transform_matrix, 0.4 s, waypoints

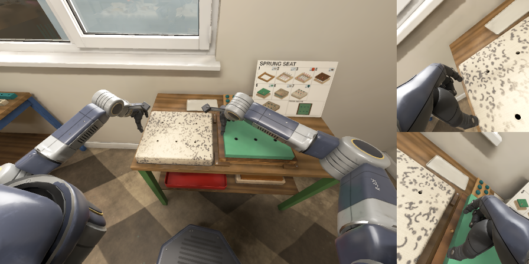R 587 -1 112, 0 4 -100, 99 15 1, 55, tips 15 -1 125, 15 94 126, 6 43 74, -10 40 66, -21 39 59. L 530 364 111, 1 -4 -100, -99 -17 -1, 55, tips 15 1 124, 15 -94 126, 6 -44 75, -10 -40 66, -21 -39 60. Base. Head 11 50. Camera 109 17 611, 63 12 -77, 19 -98 0
right matrix: -0.148 0.989 0.004 0.587 0.988 0.147 0.041 -0.001 0.040 0.010 -0.999 0.112; gripper: 0.055; thumb: 0.015 -0.001 0.125; index: 0.015 0.094 0.126; middle: 0.006 0.043 0.074; ring: -0.010 0.040 0.066; little: -0.021 0.039 0.059
left matrix: 0.166 -0.986 0.015 0.530 -0.985 -0.167 -0.037 0.364 0.039 -0.008 -0.999 0.111; gripper: 0.055; thumb: 0.015 0.001 0.124; index: 0.015 -0.094 0.126; middle: 0.006 -0.044 0.075; ring: -0.010 -0.040 0.066; little: -0.021 -0.039 0.060
base: 0.000 0.000 0.000
head: 0.196 0.870

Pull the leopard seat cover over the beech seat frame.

right matrix: -0.156 0.988 0.004 0.579 0.987 0.156 0.031 0.026 0.030 0.009 -1.000 0.082; thumb: 0.016 -0.001 0.125; middle: 0.007 0.043 0.074; ring: -0.010 0.040 0.067
left matrix: 0.160 -0.987 0.012 0.522 -0.987 -0.160 -0.029 0.395 0.030 -0.007 -1.000 0.082; index: 0.015 -0.094 0.125; ring: -0.010 -0.040 0.067
